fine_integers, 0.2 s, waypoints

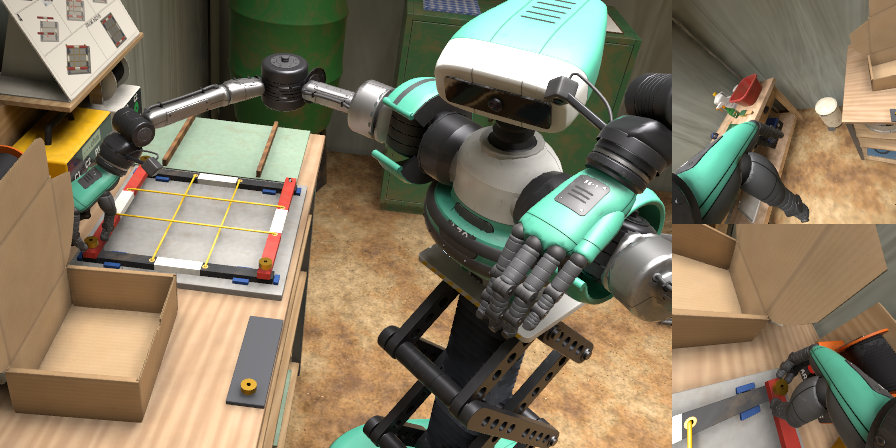R 600 -457 921, -1 -1 -100, 100 7 -1, 29, tips 15 25 124, 24 69 125, 6 69 125, -10 41 63, -22 40 57. L 413 323 1268, 0 0 -100, -100 0 0, 96, tips 15 12 123, 21 -106 124, 4 -106 125, -13 -107 122, -28 -104 102. Base. Camera 933 633 1701, -54 -64 -55, -80 59 9
60023,-45673,92059,21452,22933,-222,2901,1505,2493,12391,2431,6866,12523,648,6921,12510,-971,4053,6331,-2192,4008,5671,41269,32320,126789,22207,-22206,53,9600,1503,1201,12308,2111,-10566,12423,398,-10620,12530,-1255,-10691,12154,-2814,-10439,10221,0,0,0

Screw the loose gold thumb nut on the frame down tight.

60133,-45733,92119,16788,26515,-80,3006,1511,2439,12470,2330,6963,12522,652,6929,12507,-971,4053,6531,-2177,4041,5761,41268,32314,126790,22210,-22205,48,9600,1502,1201,12308,2111,-10566,12423,398,-10620,12530,-1255,-10691,12154,-2814,-10439,10221,4,22,1
